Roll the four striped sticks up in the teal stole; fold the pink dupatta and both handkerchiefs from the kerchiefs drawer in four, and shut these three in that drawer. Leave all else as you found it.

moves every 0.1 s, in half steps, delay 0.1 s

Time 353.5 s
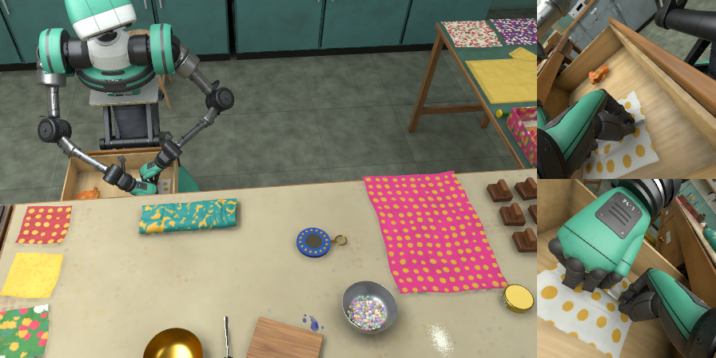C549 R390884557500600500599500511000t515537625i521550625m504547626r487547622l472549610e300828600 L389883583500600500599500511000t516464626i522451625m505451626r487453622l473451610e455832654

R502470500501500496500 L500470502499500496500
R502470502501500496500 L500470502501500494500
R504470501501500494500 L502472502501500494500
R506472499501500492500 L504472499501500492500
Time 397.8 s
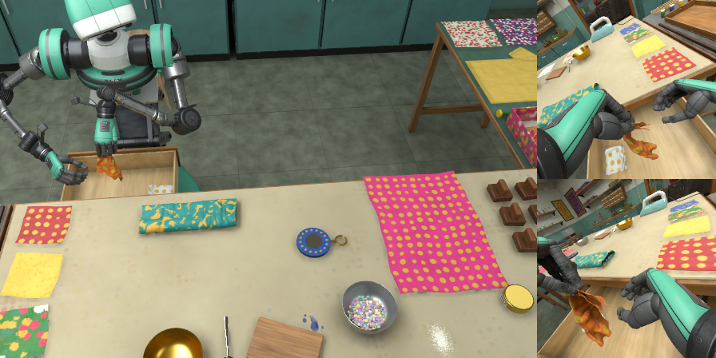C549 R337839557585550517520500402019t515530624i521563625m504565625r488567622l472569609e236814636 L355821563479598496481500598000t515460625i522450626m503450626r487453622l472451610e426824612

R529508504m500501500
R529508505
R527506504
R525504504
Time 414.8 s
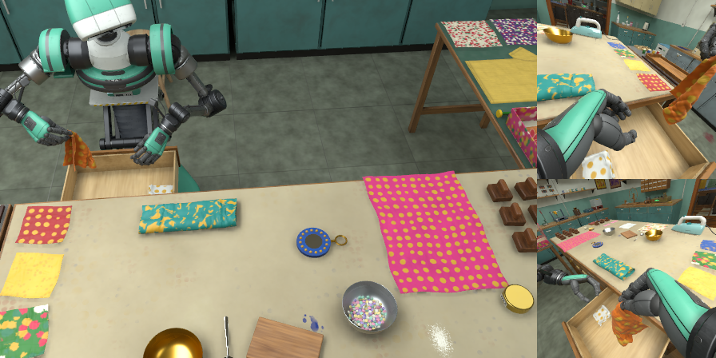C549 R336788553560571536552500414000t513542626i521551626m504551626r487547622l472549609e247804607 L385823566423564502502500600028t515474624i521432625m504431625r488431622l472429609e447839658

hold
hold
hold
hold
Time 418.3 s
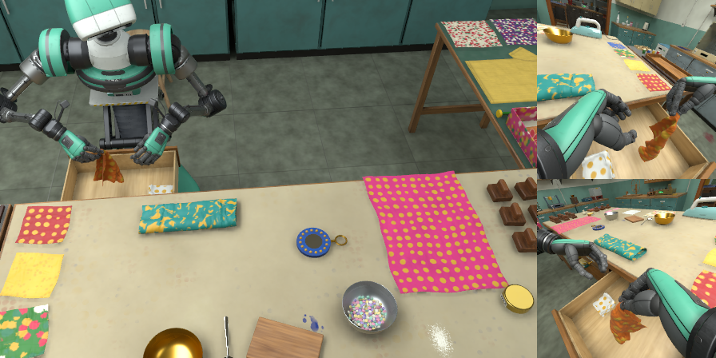C549 R352824567556575534552500415000t513542626i521551626m504551626r487547622l472549609e245815617 L385823566423564502502500600028t515474624i521432625m504431625r488431622l472429609e447839658

R514546512497500505500
R511546508497500505500
R507548507497500505500
R501546504497500507500
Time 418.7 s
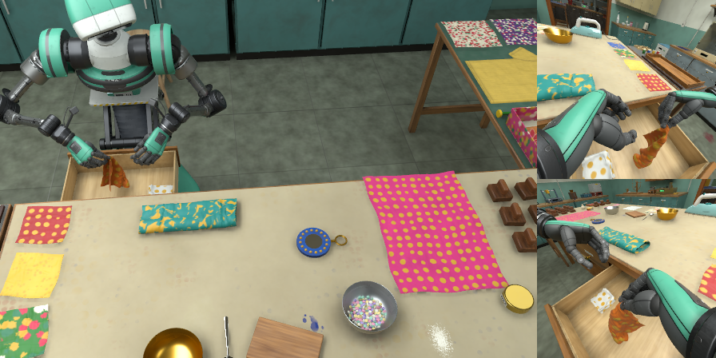C549 R355834569554578533552500415000t513542626i521551626m504551626r487547622l472549609e247818619 L385823566423564502502500600028t515474624i521432625m504431625r488431622l472429609e447839658

R492546501497500507500
R482544499495502507500
R475544498495502507500
R473540498495500509500
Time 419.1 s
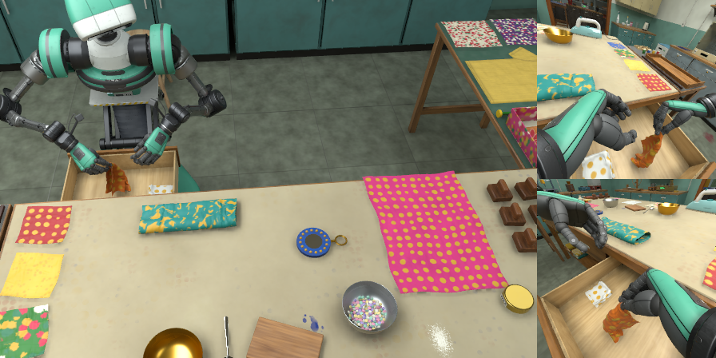C549 R353844569550581530552500414000t513542626i521551626m504551626r487547622l472549609e246820622 L385823566423564502502500600028t515474624i521432625m504431625r488431622l472429609e447839658

R473540496493500509500
R471538495493500509500
R471536495495500509500
R468534493495500509500
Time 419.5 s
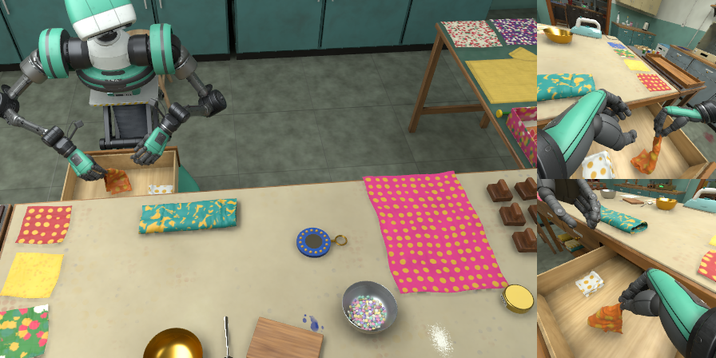C549 R347853568545585527552500414000t513542626i521551626m504551626r487547622l472549609e243818625 L385823566423564502502500600028t515474624i521432625m504431625r488431622l472429609e447839658

R468534493493500509500
R468536493492500511500
R468536493492500513500
R468534493490500516500
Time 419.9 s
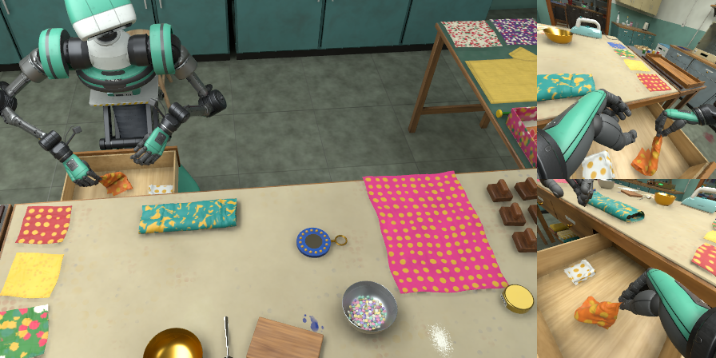C549 R340861567538590523552500415000t513542626i521551626m504551626r487547622l472549609e241817627 L385823566423564502502500600028t515474624i521432625m504431625r488431622l472429609e447839658

R470534493489500518500
R473532494489500520500
R477530494489500520500
R483524497490500516500
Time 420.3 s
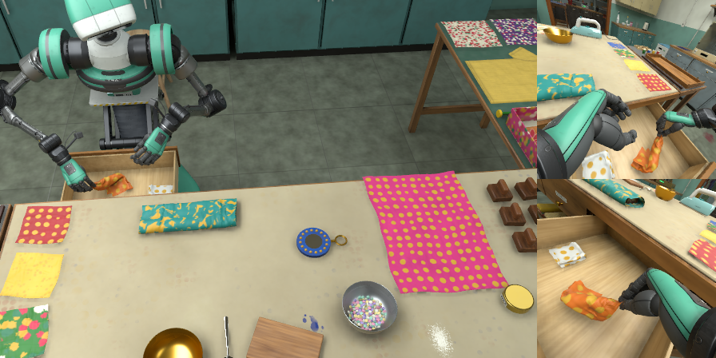C549 R333869565526595516552500415000t513542626i521551626m504551626r487547622l472549609e240816629 L385823566423564502502500600028t515474624i521432625m504431625r488431622l472429609e447839658

R488516498492500511500
hold
hold
hold
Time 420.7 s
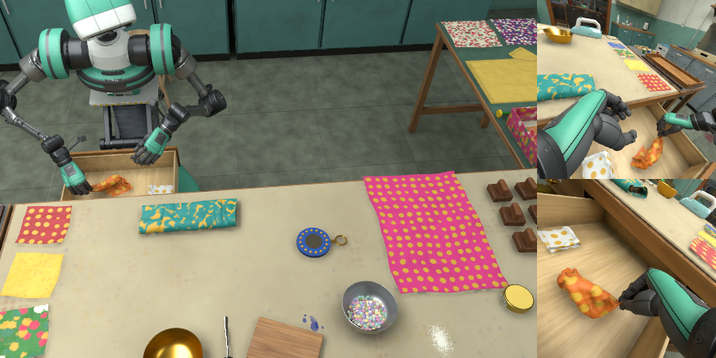C549 R329873564518598511552500415000t513542626i521551626m504551626r487547622l472549609e240817629 L385823566423564502502500600028t515474624i521432625m504431625r488431622l472429609e447839658

hold
Rt503513496i499492497m500497498r500502500l500501500 L498504500499504496500t500499500r500502500l500502500
Rt502502498i500501499m500505499r500507500l499507501 L494510501499510492500t500494499i500503500m500501500
Rt502490499i500512501m500512500r499520502l500516501 L492518501498516488500t500499500i500501500m500499500l500502500
R500500500t502485499i500515501m500512500r500514500l500517500 L490522502495518483500t500496499i500502499m500501500
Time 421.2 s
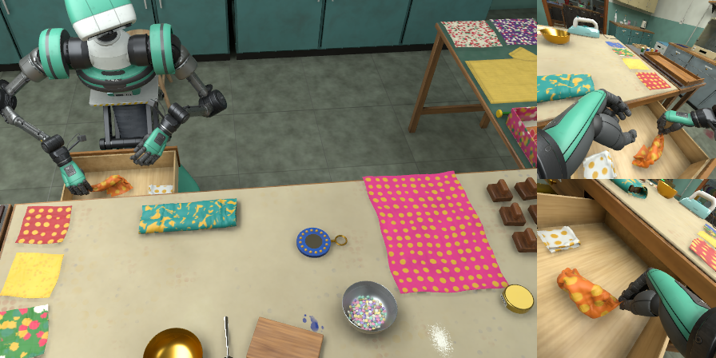C549 R329873564518598511552500415000t513542625i521552626m504552625r487549622l472551609e240817629 L385825566425566504506500600026t515473624i521432625m504431625r488433622l472430609e448839657

Rt501485499i499514500m500511500l501511499 L488526500495522481500t500502500i500501500m500502500
Rt500492500i500506499r501505499l501505499 L486528500495524481500t500499500m500501500
R500496498500498500500t500498500i500501499m500503500 L486528502495524481500t500495499i500503500
R497490496498496502500r500503500l500501500 L486528502495524481500t501491498i500504499m500501499
